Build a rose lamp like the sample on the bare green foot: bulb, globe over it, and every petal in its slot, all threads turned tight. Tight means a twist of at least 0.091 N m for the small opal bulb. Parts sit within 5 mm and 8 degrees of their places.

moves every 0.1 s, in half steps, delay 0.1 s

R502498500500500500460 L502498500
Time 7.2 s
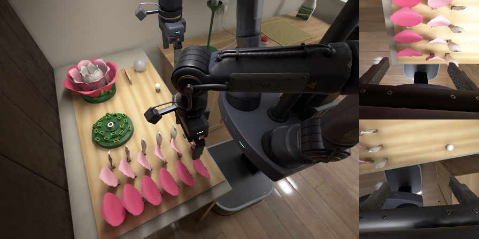C554 R493595393500600500464500593110e556533439 L506609317500600500465500593110e580534300

R497506507500498500460
R488518521500494500460
R479538535500476500500
R473556545500452500500
R470568548500434502460
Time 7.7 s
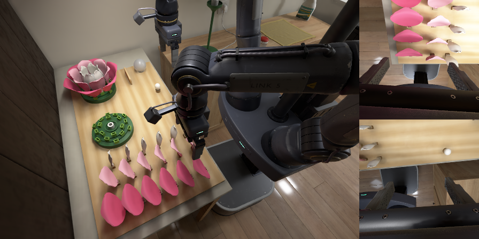C554 R489601398501600500453500588087e555533439 L506609317500600500465500593110e580534300

R468572550500424502466
R468572550500420500500
R468574550500418500500
R468574548500420502500
R470574550500420502500
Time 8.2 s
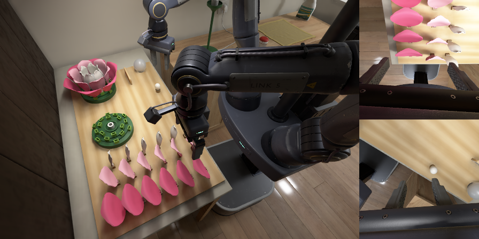C554 R480621411501600500407501536046e549534439 L506609317500600500465500593110e580534300

R470574550500428502500
R471576545500442500500
R479570533500460500500
R493552514
R500532502500496502500
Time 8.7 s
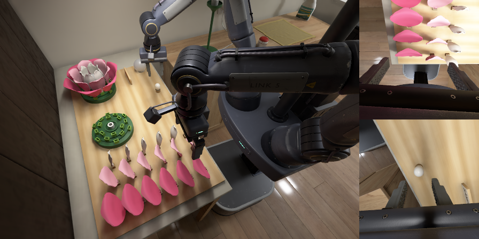C554 R472641422501600500401501485046e536539440 L505609317500600500465500593110e581534300

R504512499
hold
hold
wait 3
R503496497
hold
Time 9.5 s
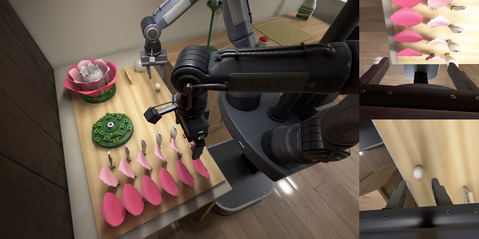C554 R473644422500600500401500485046e535540440 L506609317500600500465500593110e580534300

hold
hold
R503518503
R503538505
R503554503
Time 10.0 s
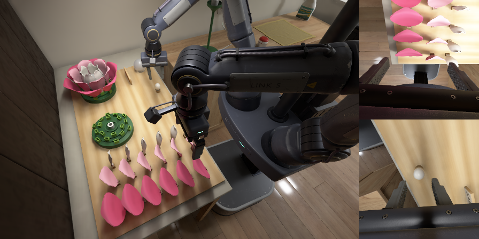C554 R473646422500600500401500485046e534540440 L506609317500600500465500593110e580534300

R502558500
R504552499
R502534500500500502495
R502516500
R502504500500500500500
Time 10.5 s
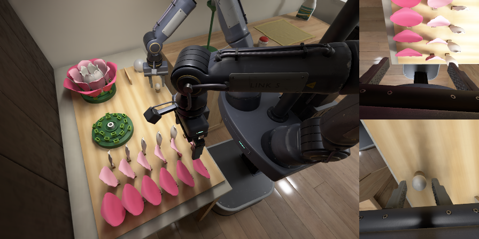C554 R473659423500600500401500485046e527545440 L506609317500600500465500593110e580534300

R502498500500500500495
hold
R502498500500500500495
hold
R502498500500500500495
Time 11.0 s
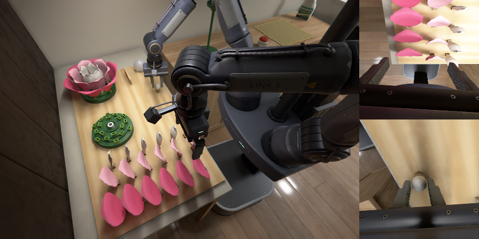C554 R473659423500600500401500485031e526545440 L506609317500600500465500593110e580534300

hold
R502498500500500500495
hold
R502498500500500500495
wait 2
R502486498
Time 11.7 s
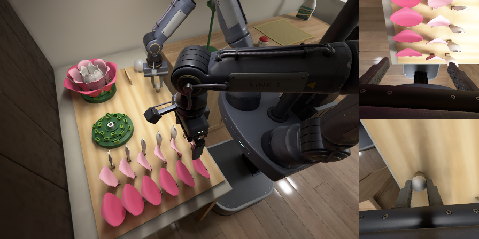C554 R473659423500600500401500485026e526545441 L506609317500600500465500593110e580534300

R502474498
R498462492
R490458482500496500500
R467462452500482500500
R445470420500464500500
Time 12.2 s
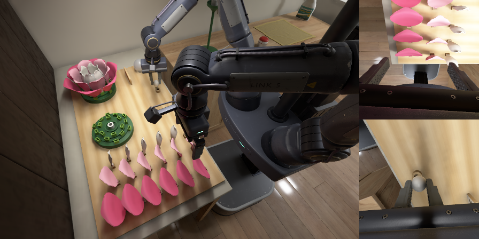C554 R471651420500600500402500482026e529543440 L506609317500600500465500593110e580534300

R433474402500446500500
R428474397500432502500
R428474397500428502500
R426474396500426502500
R426476396500426500500
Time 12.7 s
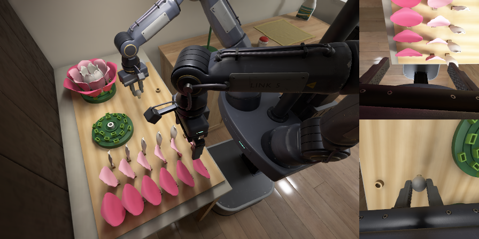C554 R452644394500600500426500432026e515551432 L506609317500600500465500593110e581534300

R428476397498428500500
R426476396498428500500
R429480401498436502500
R437492411500452502500
R451506429500474502500
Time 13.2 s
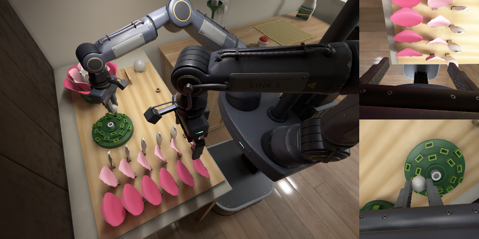C554 R433639366501600500481500402026e498568413 L506609317500600500465500593110e581534300

R473520463500490502500
R492528490
R500520502498500502500
hold
hold
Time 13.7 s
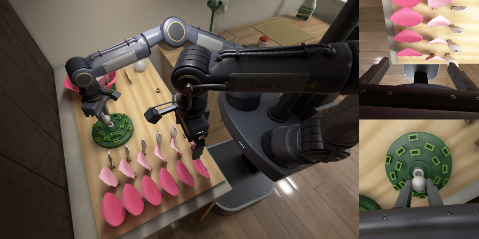C554 R428644359500600500488500401026e494579401 L506609317500600500465500593110e581534300

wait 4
R502500502
hold
R502498502
hold
hold
R508502500
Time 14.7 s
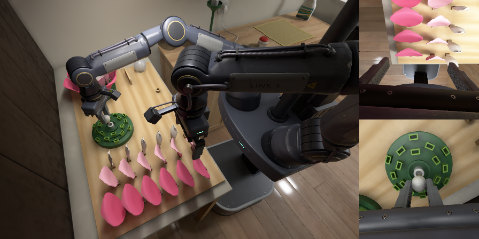C554 R427644359500600500488500401026e494578402 L506609317500600500465500593110e581534300

R512504499
R510506500
R506506501
R502508500
R502508500
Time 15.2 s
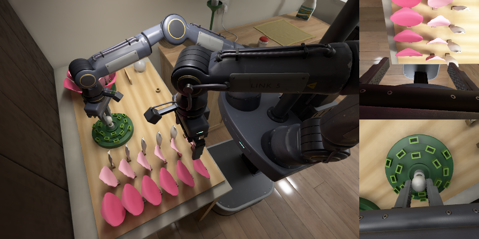C554 R429646359500600500488500401026e494577403 L506609317500600500465500593110e581534300

R502506500
R502504502500504500500
R502502502500524500500
R504500499500548500500
R504500499500574500500
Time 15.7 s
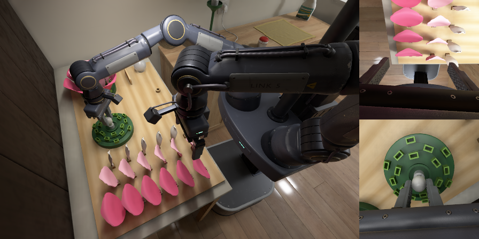C554 R429648359500600500476500403026e494578403 L506609317500600500465500593110e581534300

R504500499500594500500
R504500499500604500500
R502500500500606500500
R502500498500606500500
R502500498500606500500e500502492
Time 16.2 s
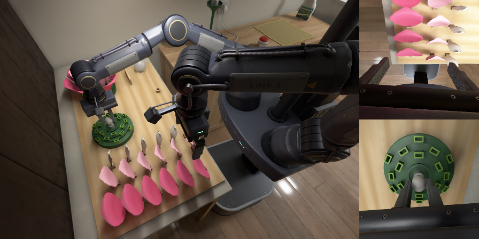C554 R429648360500600500410500457026e495576401 L506609317500600500465500594110e581534300

R502500498500606500500 L502500500
R500500498500604500500
R500500498500604500500
R498500498500604502500
R498500498500606502500
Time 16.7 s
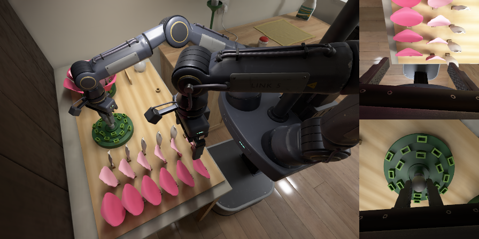C554 R429648360501600500414501550026e496575398 L506609317500600500465500593110e581534300

R498500498498606502500
R496500499498606502500
R496500499500606502500
R496500499500604502500
R496500501501606504500
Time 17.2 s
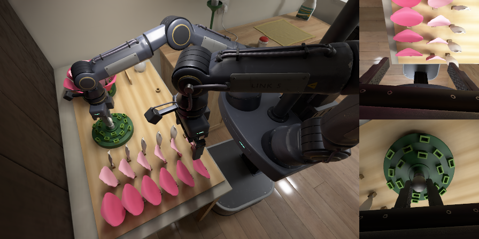C554 R430648359501600500483500599026e497574395 L506609317500600500464500593110e581534300

R496500501501606504500
R497500503500606502500
R497500503500604502500
R497500503502606502500
R497500505502608502500
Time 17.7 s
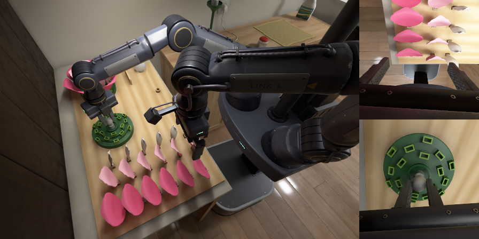C554 R430648359501600499572500570026e499572392 L506609316500600500464500593110e581534300

R497500505502606502500
R499500504500606502500
R499500504500602502500
R499500504502586500500
R501500506502566500500
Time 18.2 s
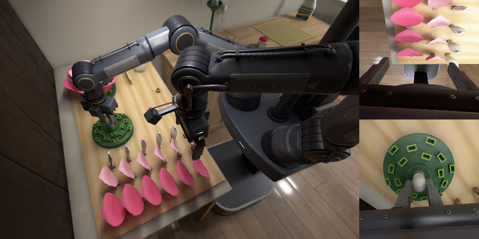C554 R429648359500600499596499473026e500572388 L506609316500600500465500593110e581534300

R501500506502538502500
hold
hold
R501500506500498500511
hold
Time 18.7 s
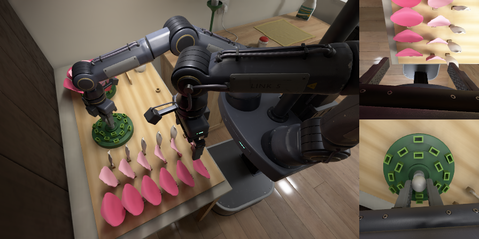C554 R429648359500600499587500451026e501572387 L506609316500600500465500593110e581534300

hold
hold
hold
R502498502
R502498500502496500500
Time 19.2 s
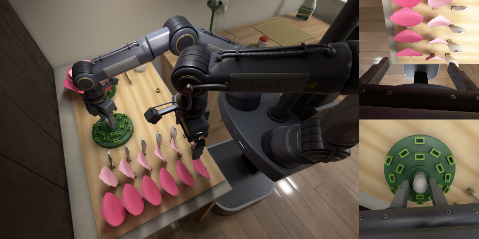C554 R429648360500600499587499451037e501572387 L506609317500600500465500594110e581534300

R502498500502476502500
R502498500500452502500
R502498500498424500500
R502498502500406500500e490506521
R502498502500398500500
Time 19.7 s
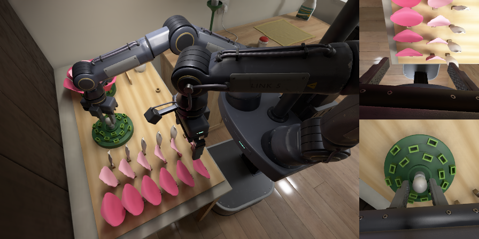C554 R429648359500600500600500492037e500572388 L506609317500600500465500593110e581534300

R502498502500396500500
R502498502500396500500
R502498500500396500500
R502498500500394500500
R502498502500394500500
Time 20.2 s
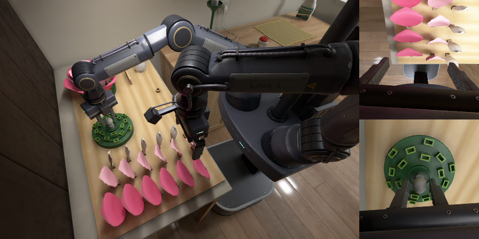C554 R429648359500600500563500578037e498573392 L506609317500600500465500593110e581534300

R502498502500396500500
R502498500500394500500
R502500500500396500500
R502500500500394500500
R502498502500394500500
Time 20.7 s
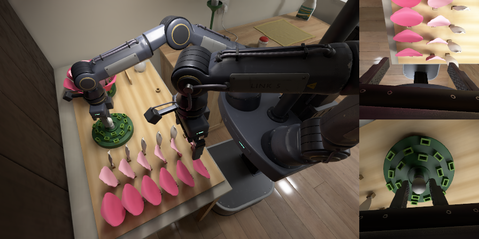C554 R429648359500600500472500596037e497574395 L506609317500600500465500593110e581534300

R502498502500394500500
R502498502500396500500
R502498500500396500500
R502498500500394500500
R502498500500394500500
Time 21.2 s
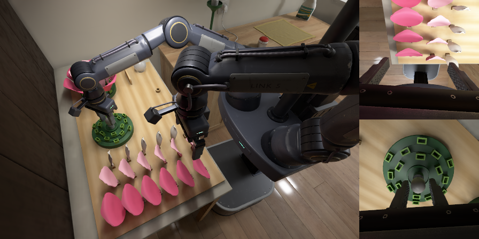C554 R429648359500600500405500530037e496575398 L506609317500600500465500593110e581534300

R504498501500396500500
R504498501500396500500
R502498502500394500500
R502500500500394500500
R502500500498394500500
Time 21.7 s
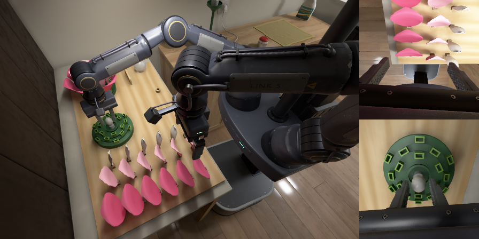C554 R429648359501600500421501438037e494577401 L506609317500600500465500593110e581534300

R502498500498398500500
R502498502500414502500
R502498500500434502495
R502498500500464500500
hold
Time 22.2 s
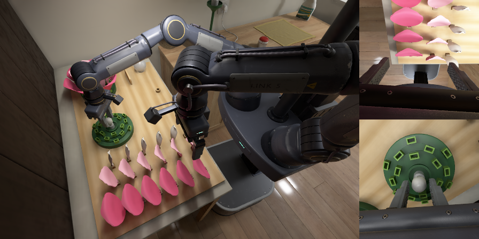C554 R429648359500600500486500401037e494578403 L506609317500600500465500593110e581534300

hold
R502498500500500500495
hold
R504498501500500500495
hold
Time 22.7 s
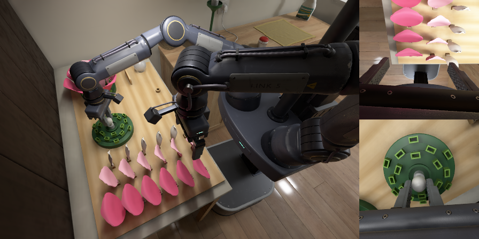C554 R429648359500600500488500401026e493579402 L506609317500600500465500593110e581534300

R504498501500500500495
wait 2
R504498501500524500500
R504498501500552500500
R504500499500578500500e499504496
R504500499500594500500
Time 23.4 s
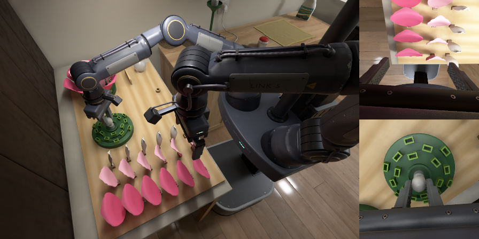C554 R429648359500600500471500404026e494578402 L506609317500600500465500593110e581534300

R502500500500606500500
R502500500500606500500
R502500500500604500500
R502500498500604500500
R502500498500604502500
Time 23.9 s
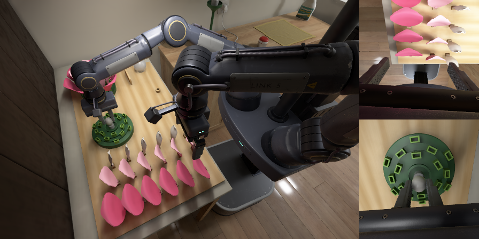C554 R429648360500600500406501466026e495577401 L506609317500600500465500594110e581534300

R500500498500606502500
R500500498500606500500
R500500498500606502500
R498500498500608502500
R498500498498608502500
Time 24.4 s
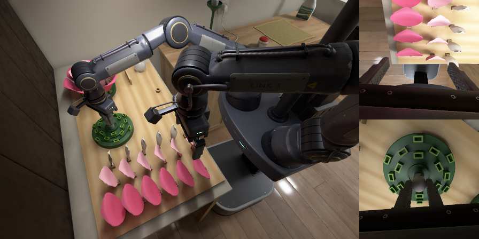C554 R430648360501600501418500558026e496575398 L506609317500600500465500593110e581534300

R496500499500604502500
R496500499500604502500
R496500499501606504500
R496500501501606504500
R496500501501606504500
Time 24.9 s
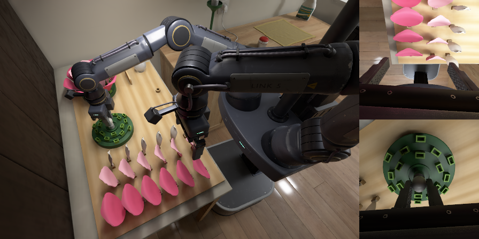C554 R430649359501600500503500600026e497574394 L506609317500600500464500593110e581534300

R497500503500606502500
R497500503500606502500
R497498503502608502500
R497498505502606502500
R497498505500606502500
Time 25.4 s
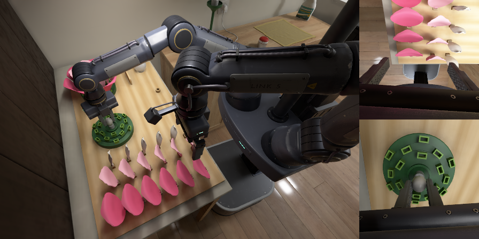C554 R430649359501600499578500562026e499573391 L506609316500600500464500593110e581534300

R497498505500606502500e501502494
R499498504502602502500
R499498504502586502500
R501498504502566502500
R501498506500536502500
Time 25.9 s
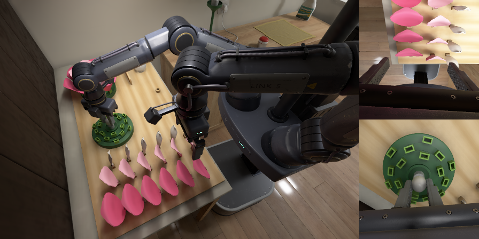C554 R429649359500600500594499466026e500573388 L506609317500600500465500593110e581534300

hold
hold
R501498504502498500511
hold
hold
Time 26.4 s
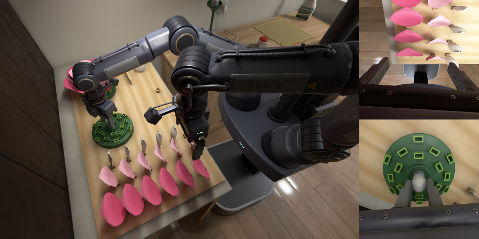C554 R429649359500600499587500451026e500572387 L506609317500600500465500593110e581534300

hold
R502500502500496500500
R502500502500476500500
R502498502500452500500
R502498500500426500500
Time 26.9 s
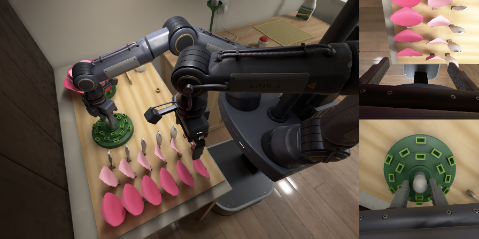C554 R429649359500600500591500458037e500573388 L506609317500600500465500593110e581534300

R502498500500408500500
R502498502500398500500
R502498502500396500500
R502498502500398500500
R502498500500396500500
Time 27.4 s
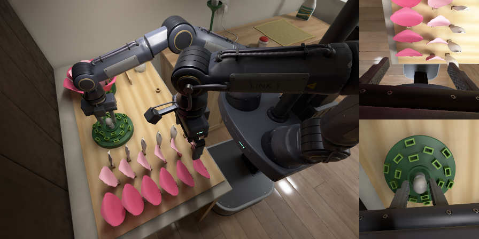C554 R429649359500600500593500538037e499573390 L506609317500600500465500593110e581534300

R502498500500396500500
R502498500500398500500
R502498502498398500500
R504498501500396500500
R502498502500396500500
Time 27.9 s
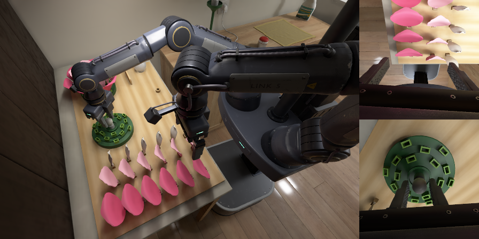C554 R429649359500600500522500598037e498573394 L506609317500600500465500593110e581534300

R502498500500396500500
R502498500500396500500
R502498500500398500500
R502500502500416500500
R502500502500436500495
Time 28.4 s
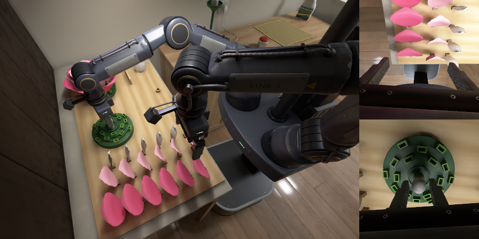C554 R429649359500600500440500580037e496575397 L506609317500600500465500593110e581534300

R502498500500464500500
hold
R504498501500500500495
hold
R500498502500500502495
